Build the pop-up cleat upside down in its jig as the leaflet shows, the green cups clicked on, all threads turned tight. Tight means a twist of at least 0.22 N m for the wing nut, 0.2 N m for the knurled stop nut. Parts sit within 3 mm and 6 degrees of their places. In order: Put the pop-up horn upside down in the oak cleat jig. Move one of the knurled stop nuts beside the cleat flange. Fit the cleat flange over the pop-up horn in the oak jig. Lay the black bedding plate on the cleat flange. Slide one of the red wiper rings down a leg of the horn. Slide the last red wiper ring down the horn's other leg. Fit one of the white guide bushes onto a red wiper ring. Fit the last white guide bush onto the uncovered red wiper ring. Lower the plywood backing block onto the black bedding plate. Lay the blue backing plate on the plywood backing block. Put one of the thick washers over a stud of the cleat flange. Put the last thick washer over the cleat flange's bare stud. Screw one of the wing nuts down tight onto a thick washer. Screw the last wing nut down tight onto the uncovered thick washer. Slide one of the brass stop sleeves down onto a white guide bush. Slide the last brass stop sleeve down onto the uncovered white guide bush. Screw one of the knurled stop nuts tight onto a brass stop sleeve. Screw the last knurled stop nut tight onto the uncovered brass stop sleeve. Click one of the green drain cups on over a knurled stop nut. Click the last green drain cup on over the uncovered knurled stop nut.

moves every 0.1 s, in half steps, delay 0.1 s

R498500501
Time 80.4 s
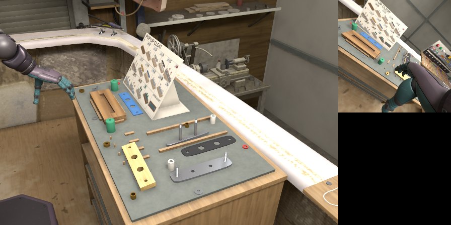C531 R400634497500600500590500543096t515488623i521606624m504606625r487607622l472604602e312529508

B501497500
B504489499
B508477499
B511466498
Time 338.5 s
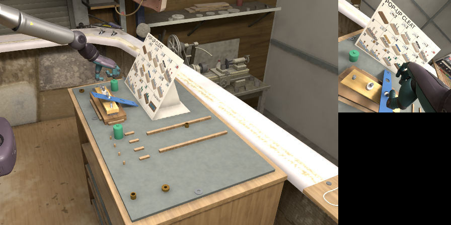C531 R432655579500600500592500539025t517519607i517574607m506544574r490541566l478539559e347563514

R433456457
R444472464
R465484476
hold
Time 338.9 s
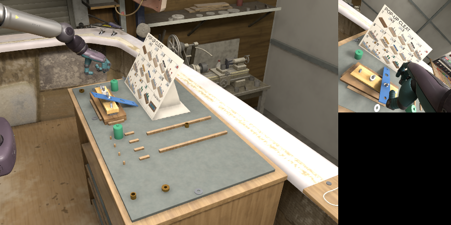C531 R423647573500600500592500539025t517519607i517575607m506544574r490541566l478539559e340558504

hold
hold
hold
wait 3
R499496496
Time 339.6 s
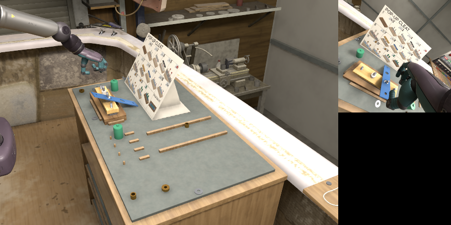C531 R421646572500600500592500539025t517519607i517575607m506544574r490541566l478539559e339557502

hold
hold
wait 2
Rt500499503i499503505m500500503r500499500
Rt501492512i500512514m499503520r500498511l501499504
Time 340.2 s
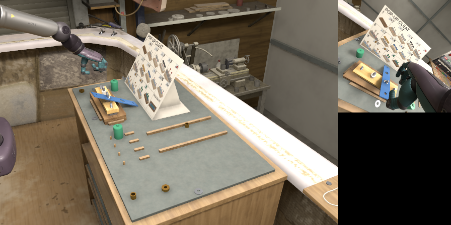C531 R421646571500600500592500539025t517519607i517575608m506544574r490541566l478539559e339557502

Rt500481516i502523516m498524541r498509537l501498523
Rt501474512i504524510m498547544r497543553l498520545
Rt501478504i505513503m499557527r496560540l491555540
Rt498489500i503506499m500537509r499552515l492560518
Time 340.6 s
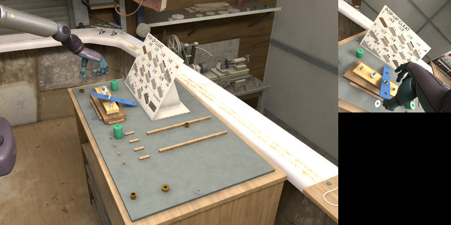C531 R421646571500600500592500539080t518495624i519603625m504578622r487565617l478548598e339557502

Rt497496499m500519500r501525500l496538499
Rr501512498l501515495
Rl501508496
Rl500505497 B509500500
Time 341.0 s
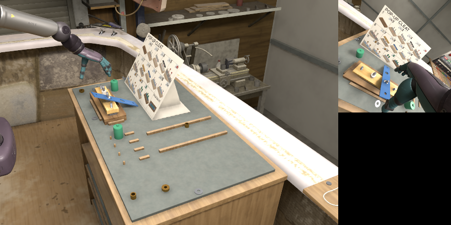C531 R421646571500600500592500539096t515488623i521602625m504606625r488605622l472600604e339557502

B523500500
B538500500
B543500500
R506502501 B538500500
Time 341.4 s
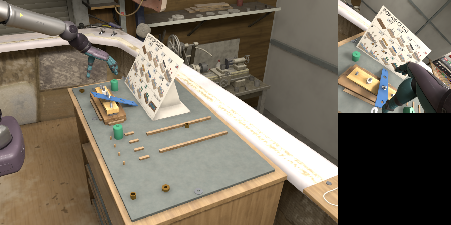C531 R427645574500600500592500539096t515488623i521602625m504607625r488607622l473602604e346557505

B522500500
hold
hold
hold
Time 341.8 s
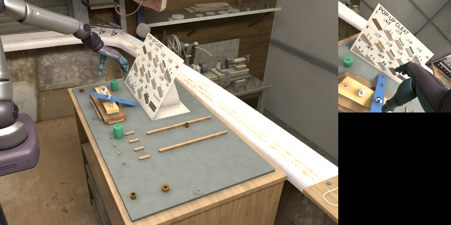C531 R438646579500600500592500539096t515488623i521602625m504607625r488607622l473602604e356556509

hold
hold
hold
hold
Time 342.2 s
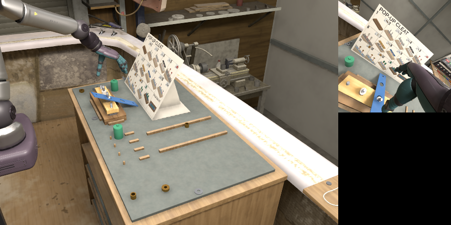C531 R437646579500600500592500539096t515488623i521602625m504607625r488607622l473602604e355557509

R498496497500498500500t500501500i500501500m500498500r500499500l499500500
R500490497503490500500t500511501i500490500m500488500r500488500l500489505
R505484496507476502500t500516501m500488500r500488500
R509488496512460506500t500514500i500490499m500488500r500488500l500495502
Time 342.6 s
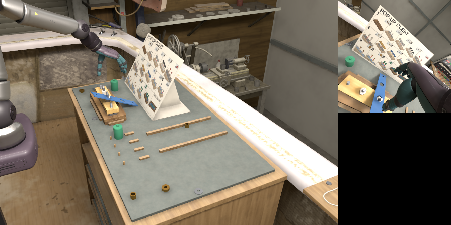C531 R437646579500600500592500540094t515492624i521599626m504602625r488603622l472598606e356556509

R512496496514446509500t500503500i500501499m500499500
R514504495516440511500t500517500i500491500m500493500r500493500l500499500
R515508496516436511500t500503500i500496500m500495500
R515510496516434511500m500495500e584504473
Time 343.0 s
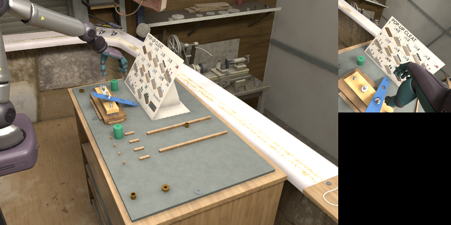C531 R439645579493600506576501565062t515511625i521587625m504590625r488589622l473587610e365554501

R516512498517432513500m500497500l498504499
R517516500515430516500m500498500l499504499
R518516501516428518500l499504499
R520516500513426520500l500501500
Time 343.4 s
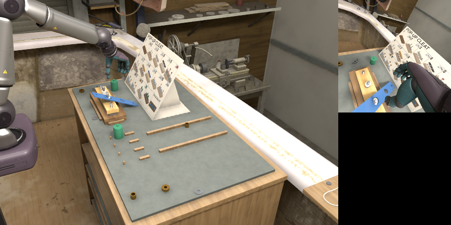C531 R441648579483598509548500588064t515507624i521587625m504586625r488587622l472589609e379555498

R518518501513426520500
R518522501508426521500l500499500
R516526501505428521500
R517532500501428522500
